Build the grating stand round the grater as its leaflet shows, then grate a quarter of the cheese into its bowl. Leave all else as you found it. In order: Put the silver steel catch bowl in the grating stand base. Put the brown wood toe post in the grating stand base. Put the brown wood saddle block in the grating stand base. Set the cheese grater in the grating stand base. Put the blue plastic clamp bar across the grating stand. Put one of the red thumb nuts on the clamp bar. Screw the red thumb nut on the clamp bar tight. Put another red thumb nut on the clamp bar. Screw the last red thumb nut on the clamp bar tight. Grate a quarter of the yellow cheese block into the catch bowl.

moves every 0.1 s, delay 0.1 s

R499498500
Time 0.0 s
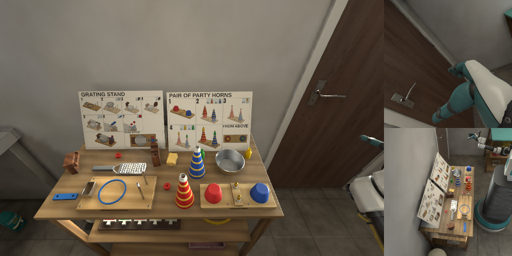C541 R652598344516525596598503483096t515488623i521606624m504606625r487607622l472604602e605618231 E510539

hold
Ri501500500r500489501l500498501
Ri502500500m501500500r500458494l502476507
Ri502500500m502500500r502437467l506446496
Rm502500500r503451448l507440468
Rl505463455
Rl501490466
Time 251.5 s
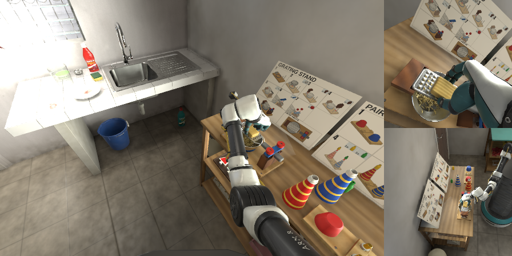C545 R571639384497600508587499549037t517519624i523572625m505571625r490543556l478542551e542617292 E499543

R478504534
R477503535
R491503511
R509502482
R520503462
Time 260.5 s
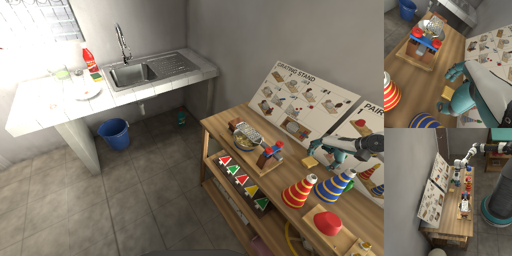C545 R622635343496600498463500593057t515510624i524583625m506583625r490540566l478539559e625582242 E499543

hold
hold
hold
hold
hold
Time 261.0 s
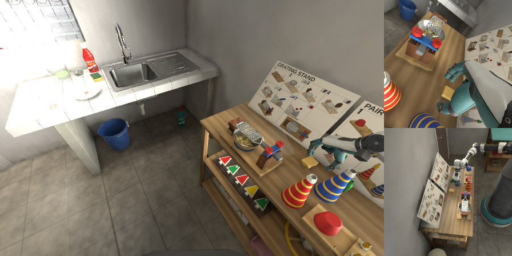C545 R622635343496600498463500593057t515510624i524583625m506583625r490540566l478539559e625582242 E499543

done
